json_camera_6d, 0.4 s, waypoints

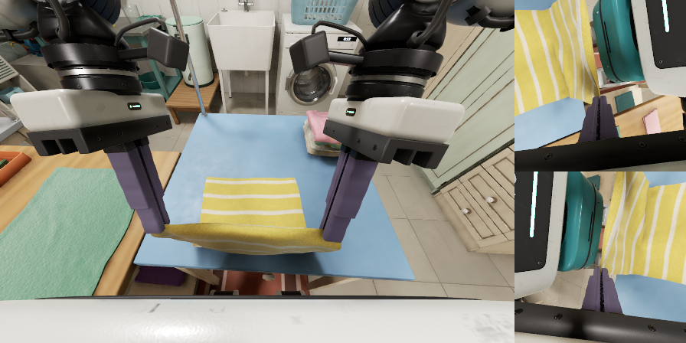R 103 80 237, -12 92 38, 1 -38 92, 2. L -144 71 244, 8 92 38, -6 39 -92, 2. Base. Head 0 52. Camera 1229, 0 -61 -79
{"right": {"position": [0.103, 0.080, 0.237], "rotation": [-0.993, -0.112, -0.037, 0.009, -0.383, 0.924], "gripper": 0.002}, "left": {"position": [-0.144, 0.071, 0.244], "rotation": [0.995, -0.047, -0.090, -0.065, 0.386, -0.920], "gripper": 0.002}, "base": [0.000, 0.000, 0.000], "head": [0.001, 0.909]}

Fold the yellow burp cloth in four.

{"right": {"position": [0.104, 0.100, 0.245], "rotation": [-0.993, -0.115, -0.038, 0.007, -0.365, 0.931], "gripper": 0.000}, "left": {"position": [-0.143, 0.092, 0.252], "rotation": [0.995, -0.050, -0.089, -0.065, 0.361, -0.930], "gripper": 0.000}, "base": [0.000, 0.000, 0.000], "head": [0.001, 0.909]}
